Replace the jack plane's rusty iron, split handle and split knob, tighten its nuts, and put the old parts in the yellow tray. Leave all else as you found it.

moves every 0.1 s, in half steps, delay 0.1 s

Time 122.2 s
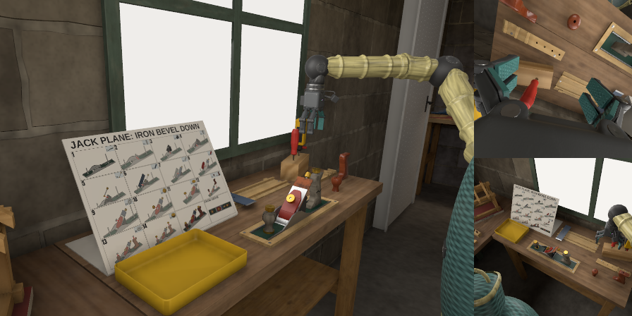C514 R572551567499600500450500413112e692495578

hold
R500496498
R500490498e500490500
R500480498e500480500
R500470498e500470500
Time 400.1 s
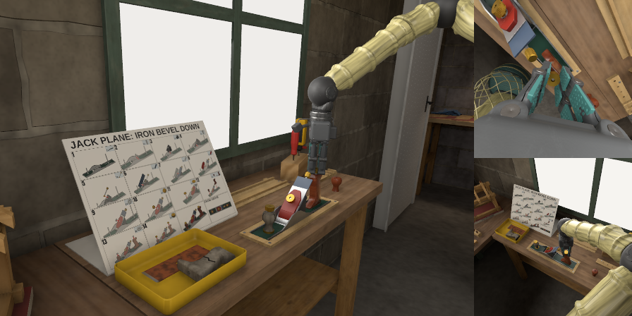C514 R564568507500600500513500599019e662447537

R500498498500588500490
R500498498502608500500e481458460
R500498498502612500500
R500498498502614500500
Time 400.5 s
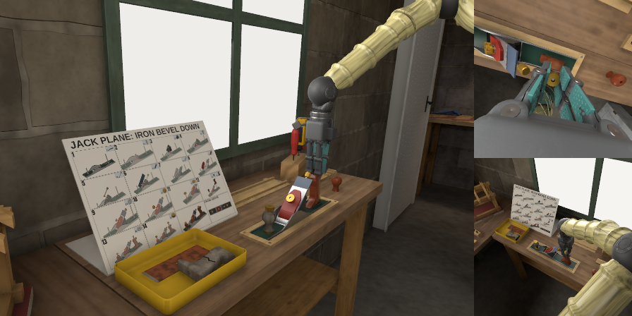C514 R564568507500600500578500563018e658439530

R500498498502616500500
R500500498502618500500
R500500498502620498500e465454431
R500500498502618498500
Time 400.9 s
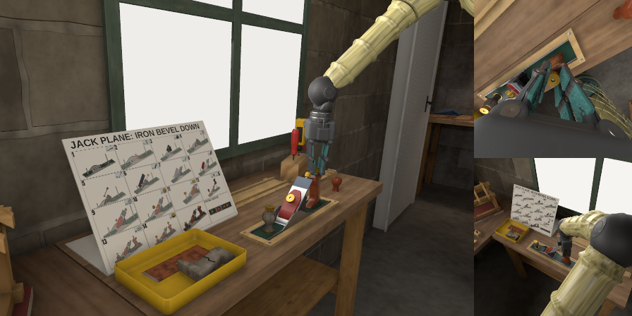C514 R564568507499600500598501480018e652429516

R500500498502618498500
R500500498502618498500
R500500498502618498500
R500500498502620498500
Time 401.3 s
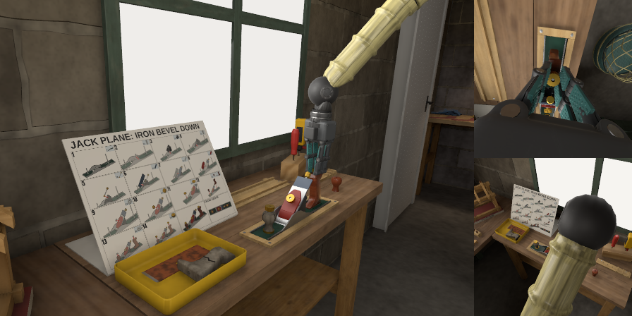C514 R564568507499600500556501417018e646422503

R500500498500618498500
R500500498500618498500
R500500498502618498500
R500500498502584498500
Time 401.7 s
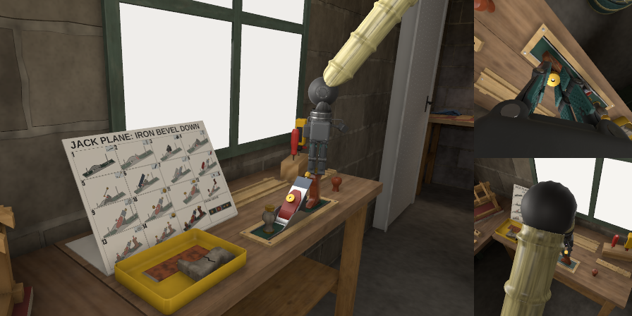C514 R564568507499600500460500408018e635417481

R500500498500536498500
hold
hold
R500500498500550500500
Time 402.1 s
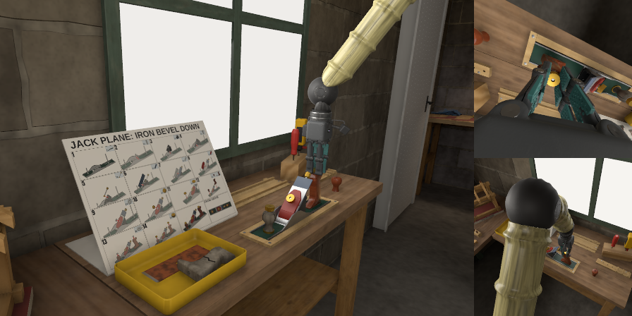C514 R564568507500600500446500416018e634417477

R500500498500590500500
R500500498502568500500
hold
hold
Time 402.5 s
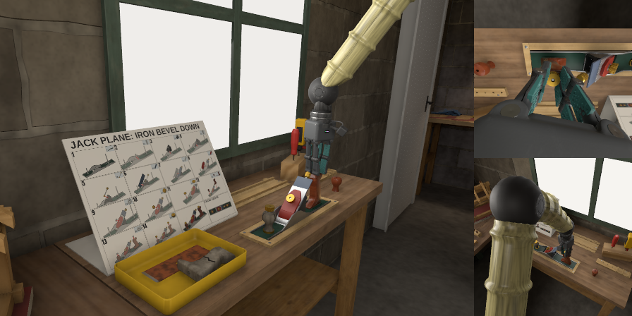C514 R564568507499600501416500445020e630417470

hold
R500500498500548498500
R500500498500594500500
R500500498500612500500
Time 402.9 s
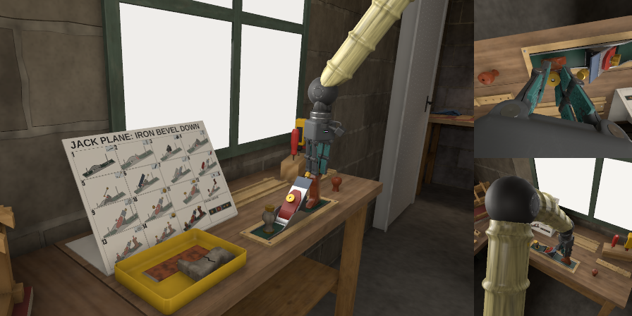C514 R564568507500600501406500465020e628417466

R500500498500612500500
R500500500500614498500
R500500500502608498500
R498500500502572498500
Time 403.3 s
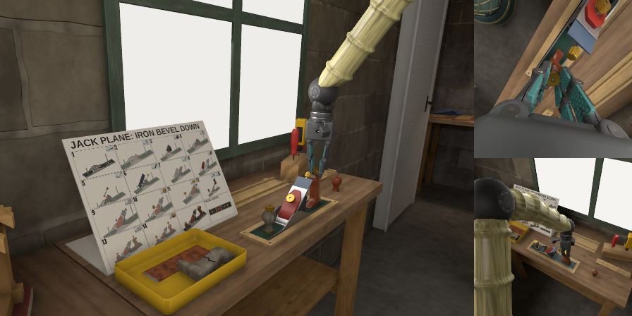C514 R565569506499600500409499542019e621420451

hold
R500500500500514500500
hold
hold
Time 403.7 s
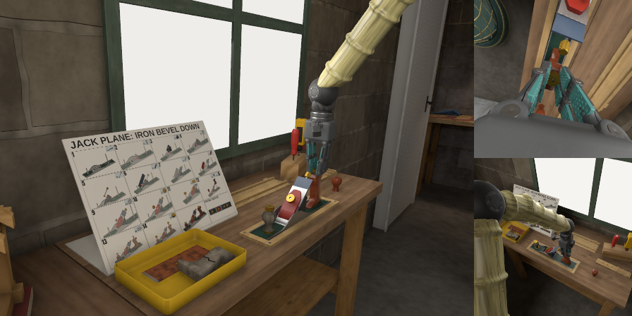C514 R565569506500600500421499561019e618423444

R498500500500500500514
hold
hold
hold
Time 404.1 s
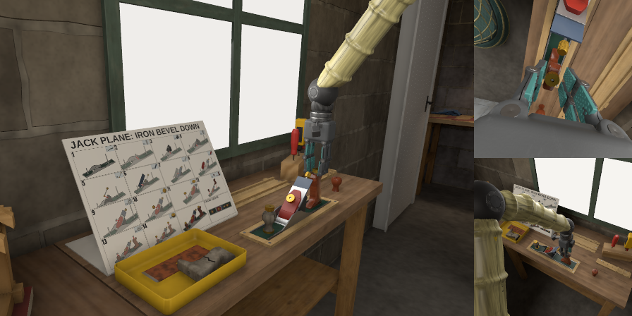C514 R564569506500600500421499562033e618423444

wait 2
R500488498
R500476498500500500510
R500466498
R498464496
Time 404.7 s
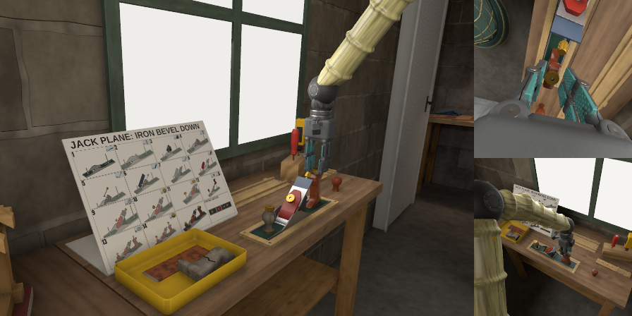C514 R564565506499600500421499562041e620421443

R493466491500502500500
R483472481500506500500
R467476461500508498500
R451480440500510498500
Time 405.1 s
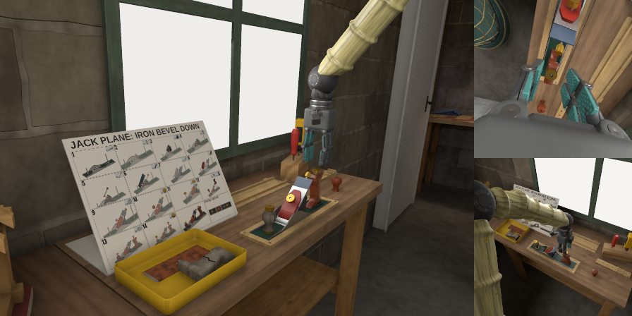C514 R563559504499600501422499563043e621419439

R432488420500514500500e485518437
R425496410500514500500e491512463
R421506406500514500500e493508489
R421514408500514500500e490512501
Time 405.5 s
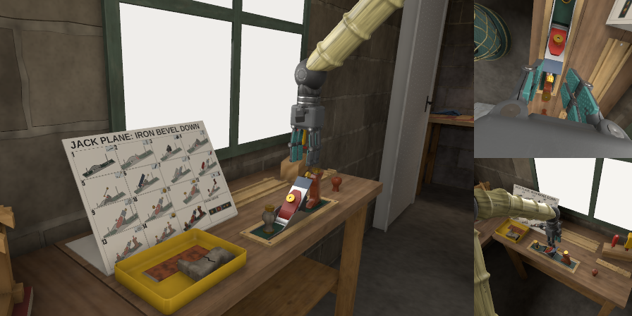C514 R549556488500600501429500570043e619422427

R423522410498514500500e480522496
R428528414498514502500e476528496
R441530429500512502500e477524506
R458530449500510502500e479524508
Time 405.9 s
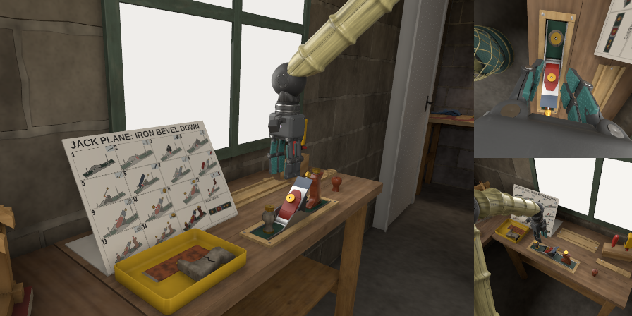C514 R531562466501600500438500578043e614428426

R472526470
R483524481498504502500
R489520487
R495520492500504500500
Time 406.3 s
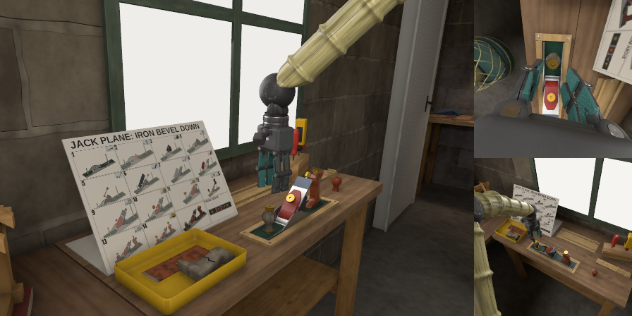C514 R526567460500600500441500581043e611431425

R498514496
hold
hold
hold
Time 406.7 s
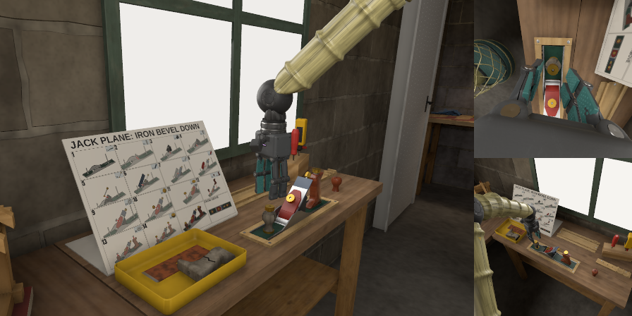C514 R525570459500600500442500582043e609434425

hold
R500510500500500500489
R500520498
R500528498502500502500
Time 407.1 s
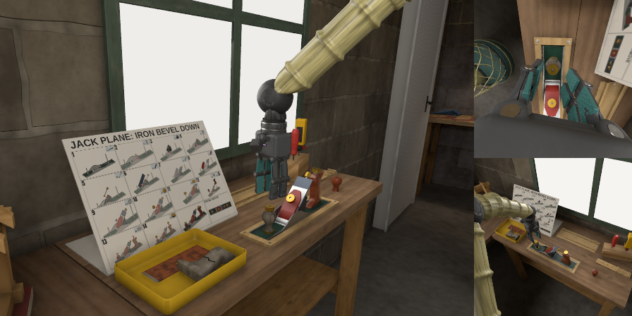C514 R525570459500600500442500582040e609434425

R500530498
R502530498
R502526500
R500522500
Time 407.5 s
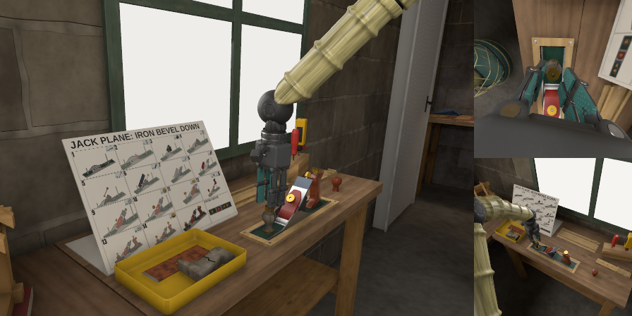C514 R525577459499600501442499582032e607437425

R500518500
hold
hold
R500500498500500500480
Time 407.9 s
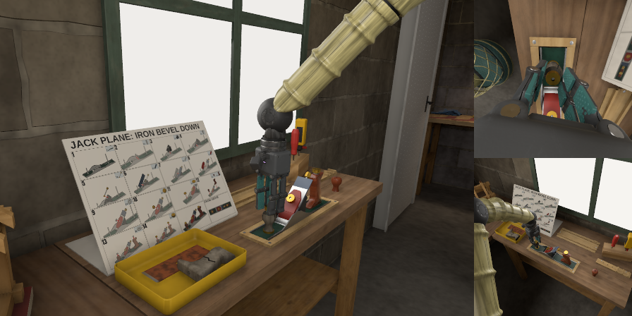C514 R525581459499600501442499582032e605439425

hold
R500500500
hold
hold
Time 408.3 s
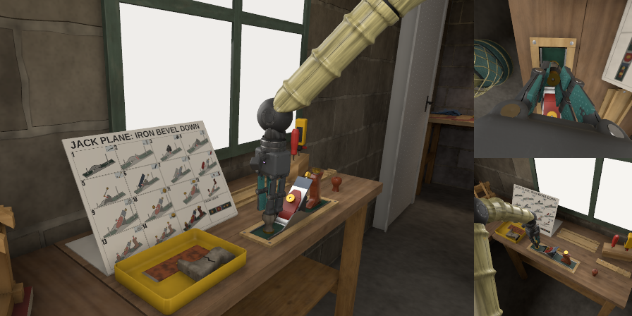C514 R525581459499600501442499582020e605439425

hold
R500498500500454500490
R500498500500406500500
R502498500500388500500
R502498500500388500500
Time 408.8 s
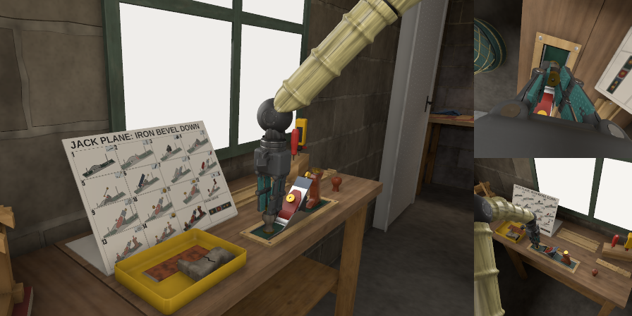C514 R525581459500600501418499558019e606438431

R500498500498388498500e511490585
R500498500498388498500
R502498500498388498500
R502498500498388498500
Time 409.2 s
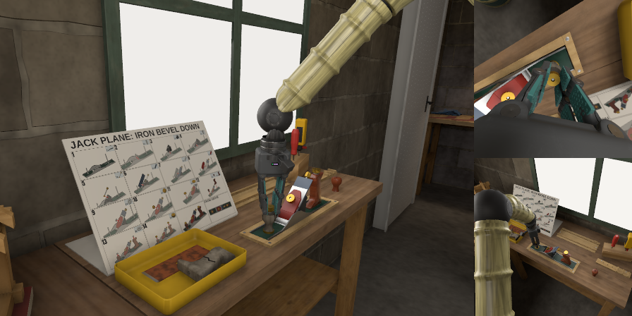C514 R525581459499600502403500477019e608436447

R500498500498388498500
R500498500498388498500e511514585
R500498500498388498500
R502498500498388498500
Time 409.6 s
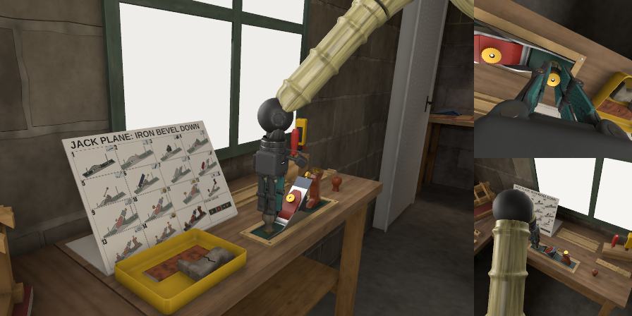C514 R525581459499600501453501412019e610437463

R500498500500388498500
R500498500500390498500
R500498500500388498500e510532573
R500498500500388498500
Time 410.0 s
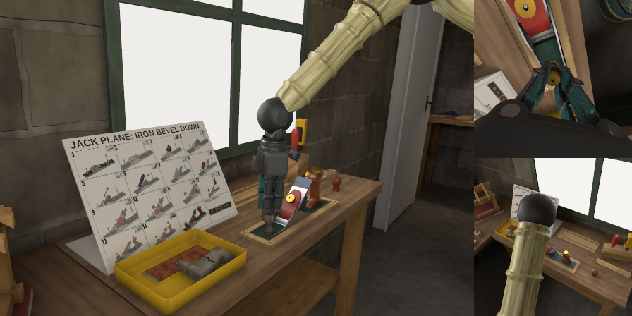C514 R525581459499600501544501410019e612444483

R500496500498388498500
R500496500498390500500
R500496500498388500500e511538559
R500496500498388498500
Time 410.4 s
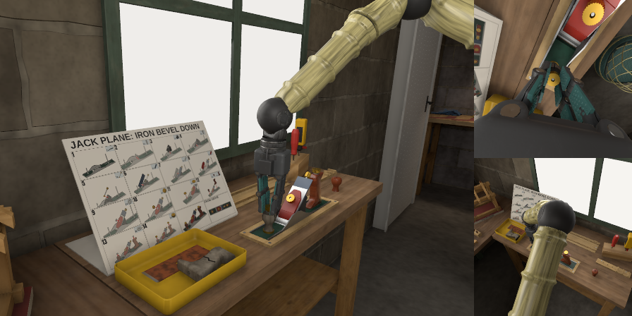C514 R525581459499600501597501474019e615451495

R500496500498388498500
R500496500500388498500e508540547
R500496500500390498500
R500496500498394498500
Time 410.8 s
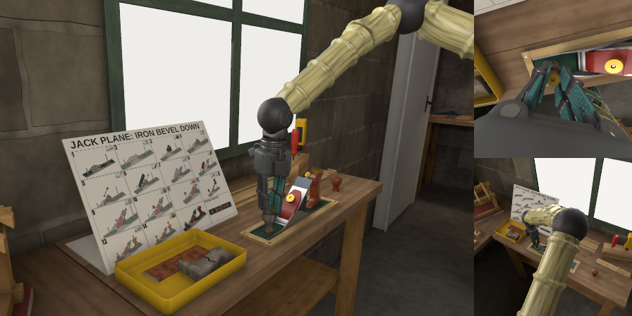C514 R525581459499600502584500555019e616459505

R500496500498394498500
R500496500500396498500e506534529
R500496500500430500500
R500496500500472500500
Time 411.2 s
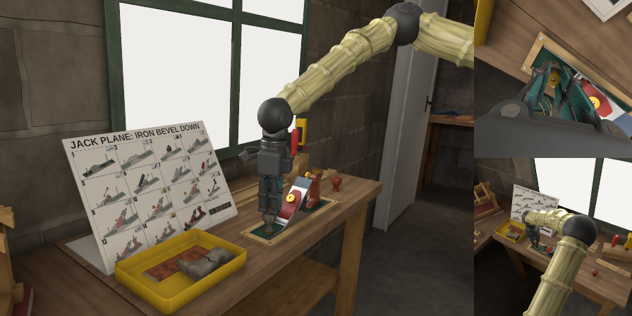C514 R525581459499600501523500597019e618466511

hold
hold
R500496500500502500510
hold
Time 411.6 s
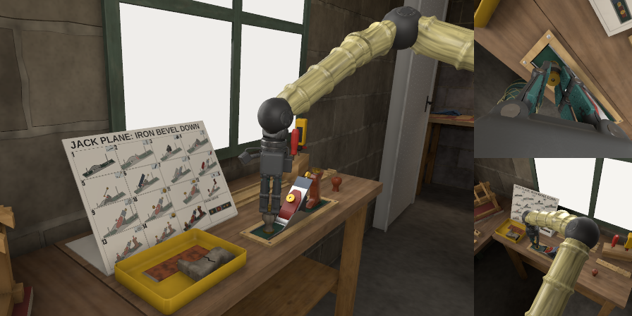C514 R525581459499600501516499599019e618466511

hold
hold
R502502496500504498500
R500502496500536500500
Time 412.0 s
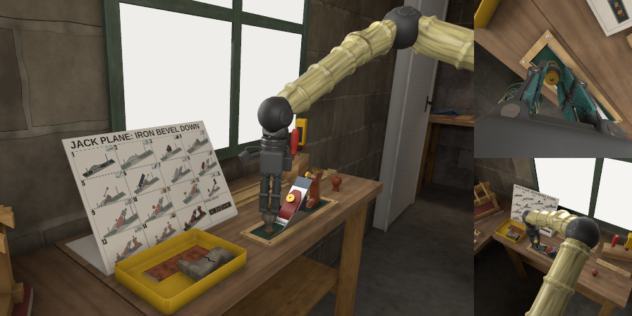C514 R525580459499600501517500599029e618466511

R500500498500578500500
R500498498500602500500e494470473
R500498498502606500500
R502500500502608500500e493468467
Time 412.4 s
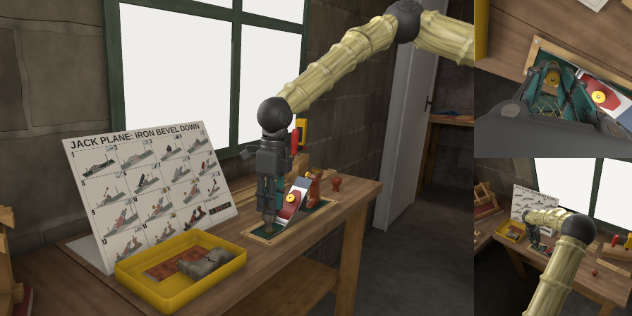C514 R525580459499600500561500579029e617461507

R500498500500610502500
R500498498500612502500
R500498498500612500500
R500498498500612500500e492466453
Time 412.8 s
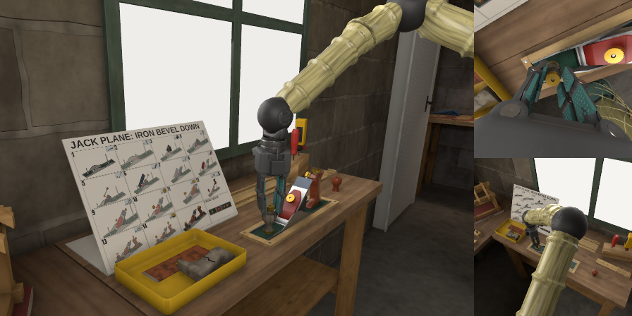C514 R525580459499600501600501508029e615454499

R500498500500612500500
R502500500500612500500
R500500498502612500500e491466439
R500498498502612500500
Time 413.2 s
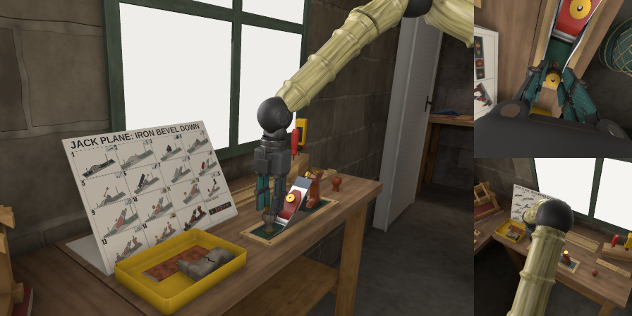C514 R525580459499600500565501424029e613444485

R500498500500612500500
R500498500500612500500
R500500498502612500500
R500500498502612500500
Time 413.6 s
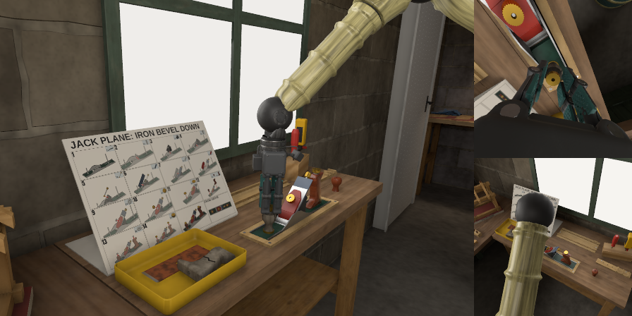C514 R525581459500600500486500401029e610439469

R500498498500612502500e491484433
R502498500500612502500
R502500502500612500500
R500500500500612500500
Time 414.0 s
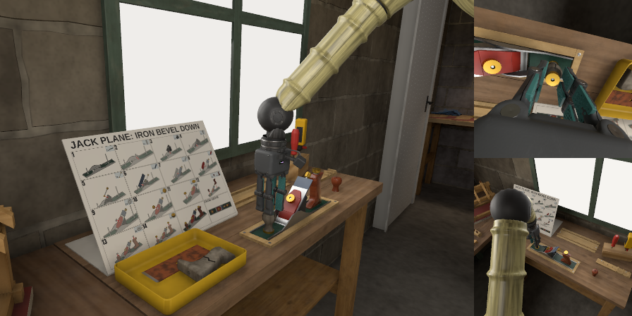C514 R525580459499600500422499437029e609436458

R500500498502610500500e492500427
R500498498502610500500
R500498500500612500500
R500500500500612500500
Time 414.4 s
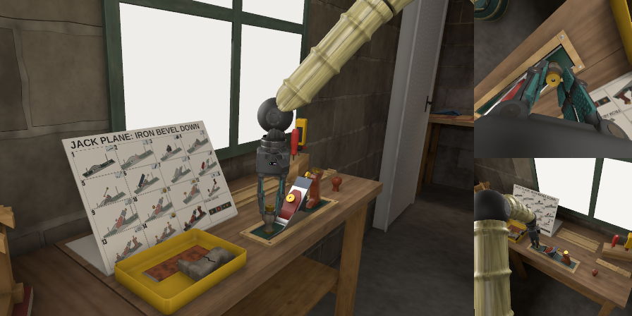C514 R525580459499600501401499516029e607436441

R500500500500612500483
R500500500502582500500
R500500500502536500500
hold
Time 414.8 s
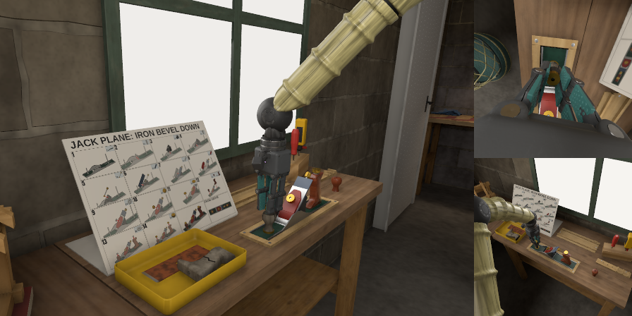C514 R525580459500600501440499580019e606439426

hold
R502500500500470500500
R502500500500424500490
R502500500500396500500e508484575
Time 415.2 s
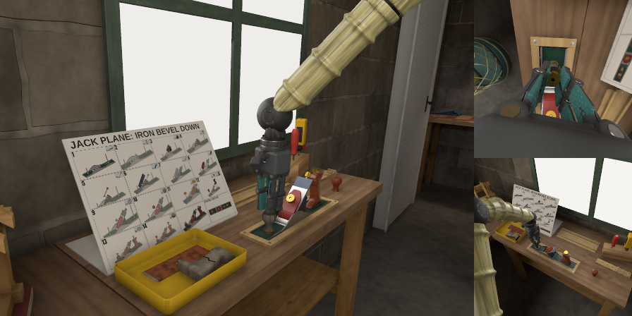C514 R525580459500600501430499572019e606438430

R502500500498388500500
R502500500498386498500
R500500500498388498500
R500500498498388498500
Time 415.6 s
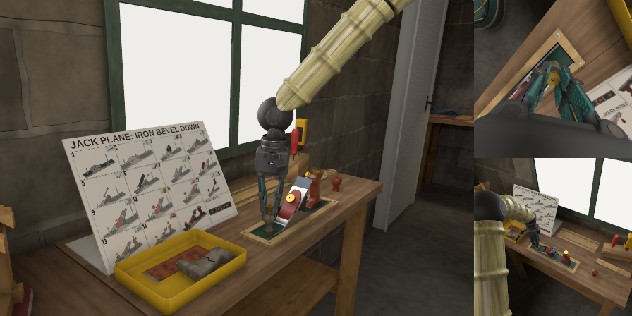C514 R525580459499600502400499506019e607436442

R500500500498388498500
R502500500498388498500e509508585
R502500500498388498500
R502500500500388498500
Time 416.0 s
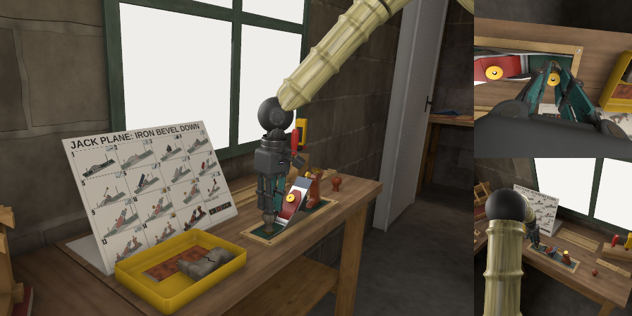C514 R525580459499600501429500429019e609436459

R500500500500388498500
R500500498500388498500e510528579
R500500500500388498500
R500500500498388498500
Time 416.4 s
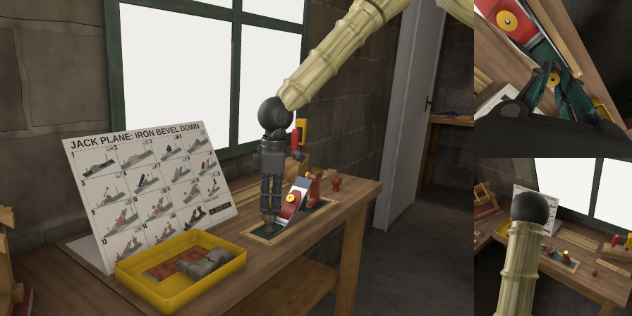C514 R525580459499600501516502401019e612442479

R500500500498388498500
R500500500500388498500
R500500500500388498500e509538563
R500500500498388498500
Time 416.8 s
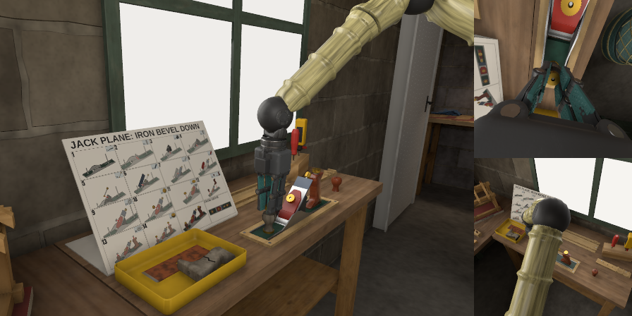C514 R525580459499600502585501447019e614449492

R500500500498388498500
R500500500498388498500
R500500500498388498500e509540545
R500500500498390498500
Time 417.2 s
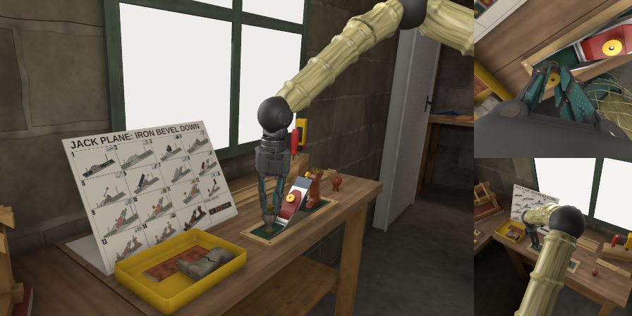C514 R525580459499600501596500528019e616457503

R500500500500392498500e507540539
R500500500500394498500
R500500500500394498500
R500500500500414498500
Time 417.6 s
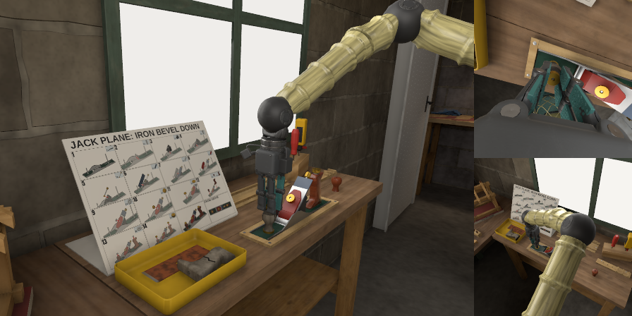C514 R525580459499600501554499584019e617463508

R500500500500456498500
hold
R500500500500498500500
hold
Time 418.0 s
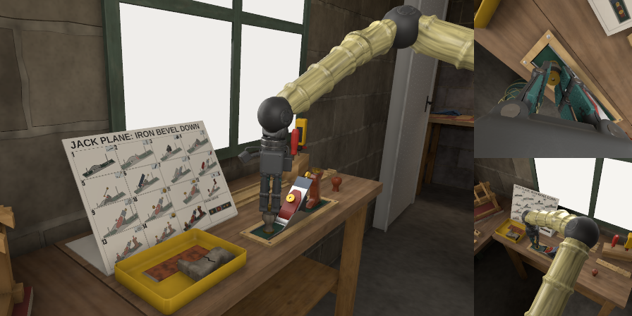C514 R525580459499600501517499599019e618465511

hold
R500500500500502500510
hold
hold
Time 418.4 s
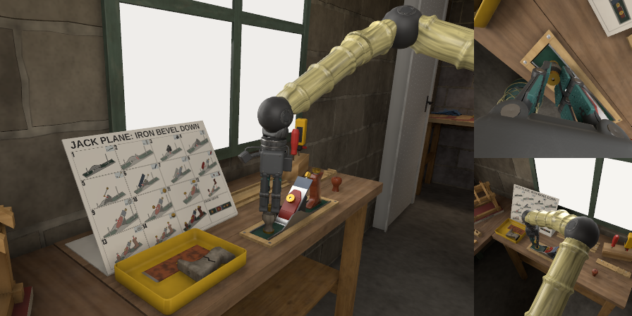C514 R525580459499600501516499599022e618465511

hold
R500500496500520500500e498500498
R500500498500562500500
R500500498500596500500
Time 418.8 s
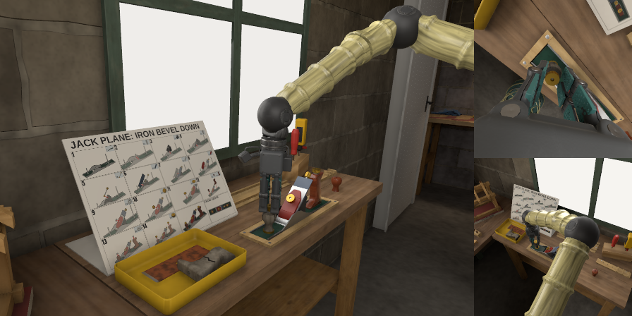C514 R525580459499600501529499596029e617464510

R500498498500606500500e494468471
R502498498500608500500
R502498500500610500500e495468467
R500498500502610502500
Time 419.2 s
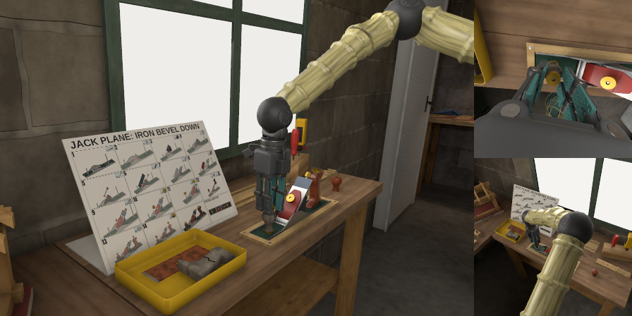C514 R525580458500600500583500555029e616459505

R500500500502612500500e491464457
R500498498500612500500
R500500498500612500500
R500498500502612500500e492464445
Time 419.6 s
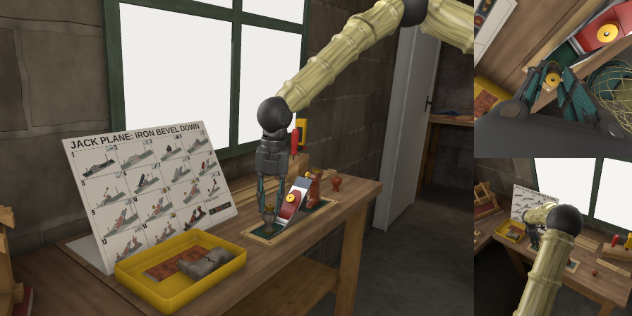C514 R525580459500600501597501475029e615451496

R500498500502612500500
R500498498500610502500
R500500498500612502500
R500500500500612500500
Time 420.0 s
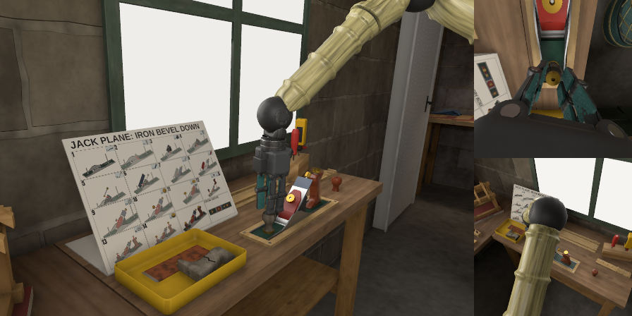C514 R525580459499600500536501407029e612442479

R500498500500612500500e489478433
R502498500502612500500
R502498500502610500500
R500500498500610500500e489488431
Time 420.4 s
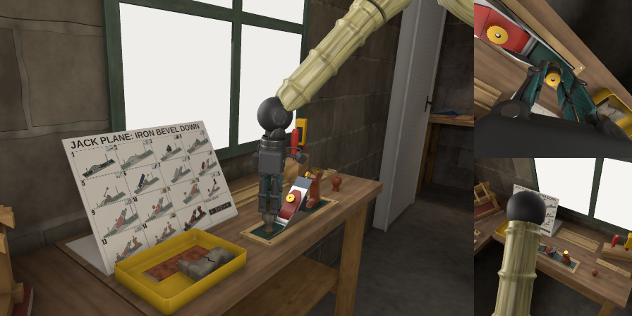C514 R525580459499600501463500407029e611438468

R500500498500612500500
R500500500500612500500
R500498500502612500500
R500498500502612500500e490500427
